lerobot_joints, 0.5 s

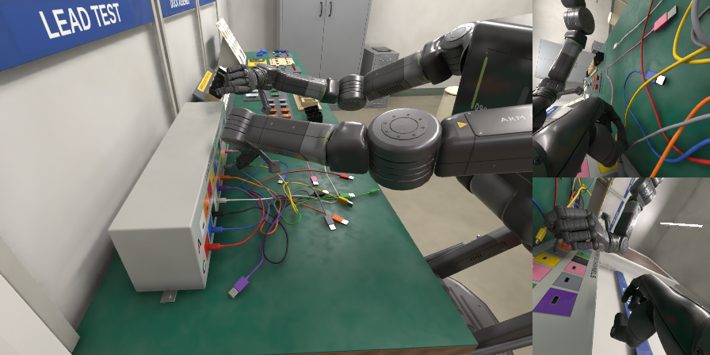R joints 54 38 -23 67 134 -56 -151, 680 -245 200, 91 42 -6, -38 87 32, 10, tips 17 29 107, 18 65 108, 6 44 74, -10 41 66, -22 39 59. L joints 83 -9 -78 29 116 -61 -116, 616 -157 21, 43 -33 -84, 62 79 0, 0, tips 19 -41 107, 19 -53 109, 7 -45 63, -10 -43 56, -22 -42 51. Torso joints 221. Base. Camera 569 513 431, -2 -83 -56, -100 4 -2
{"right_j1.pos": 53.6, "right_j2.pos": 38.0, "right_j3.pos": -23.4, "right_j4.pos": 66.6, "right_j5.pos": 134.5, "right_j6.pos": -56.5, "right_j7.pos": -151.0, "right_grip.pos": 11, "right_thumb_x.pos": 17.3, "right_thumb_y.pos": 29.1, "right_thumb_z.pos": 106.8, "right_index_x.pos": 17.6, "right_index_y.pos": 64.9, "right_index_z.pos": 107.8, "right_middle_x.pos": 6.3, "right_middle_y.pos": 43.7, "right_middle_z.pos": 73.8, "right_ring_x.pos": -9.9, "right_ring_y.pos": 40.7, "right_ring_z.pos": 65.5, "right_little_x.pos": -21.7, "right_little_y.pos": 39.4, "right_little_z.pos": 59.1, "left_j1.pos": 83.1, "left_j2.pos": -9.1, "left_j3.pos": -78.3, "left_j4.pos": 28.7, "left_j5.pos": 115.7, "left_j6.pos": -61.0, "left_j7.pos": -115.9, "left_grip.pos": 0, "left_thumb_x.pos": 18.5, "left_thumb_y.pos": -41.4, "left_thumb_z.pos": 106.7, "left_index_x.pos": 18.9, "left_index_y.pos": -52.7, "left_index_z.pos": 108.6, "left_middle_x.pos": 6.8, "left_middle_y.pos": -44.7, "left_middle_z.pos": 62.9, "left_ring_x.pos": -9.8, "left_ring_y.pos": -42.6, "left_ring_z.pos": 55.8, "left_little_x.pos": -21.8, "left_little_y.pos": -41.7, "left_little_z.pos": 51.1, "t1.pos": 221.4, "forward.pos": 0.0, "left.pos": 0.0, "turn_left.pos": 0.0}

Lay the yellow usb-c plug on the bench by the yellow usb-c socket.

{"right_j1.pos": 53.7, "right_j2.pos": 37.9, "right_j3.pos": -23.4, "right_j4.pos": 66.4, "right_j5.pos": 134.4, "right_j6.pos": -56.6, "right_j7.pos": -151.1, "right_grip.pos": 11, "right_thumb_x.pos": 17.3, "right_thumb_y.pos": 29.2, "right_thumb_z.pos": 106.8, "right_index_x.pos": 17.5, "right_index_y.pos": 64.5, "right_index_z.pos": 107.2, "right_middle_x.pos": 6.7, "right_middle_y.pos": 43.3, "right_middle_z.pos": 73.6, "right_ring_x.pos": -9.9, "right_ring_y.pos": 40.7, "right_ring_z.pos": 65.6, "right_little_x.pos": -21.5, "right_little_y.pos": 39.4, "right_little_z.pos": 59.2, "left_j1.pos": 83.3, "left_j2.pos": -9.2, "left_j3.pos": -78.1, "left_j4.pos": 28.1, "left_j5.pos": 115.8, "left_j6.pos": -61.4, "left_j7.pos": -116.2, "left_grip.pos": 0, "left_thumb_x.pos": 18.6, "left_thumb_y.pos": -49.0, "left_thumb_z.pos": 102.1, "left_index_x.pos": 21.1, "left_index_y.pos": -43.8, "left_index_z.pos": 102.9, "left_middle_x.pos": 6.8, "left_middle_y.pos": -44.5, "left_middle_z.pos": 63.0, "left_ring_x.pos": -9.9, "left_ring_y.pos": -42.1, "left_ring_z.pos": 56.2, "left_little_x.pos": -21.1, "left_little_y.pos": -40.8, "left_little_z.pos": 51.8, "t1.pos": 221.4, "forward.pos": 0.1, "left.pos": 0.1, "turn_left.pos": 0.0}
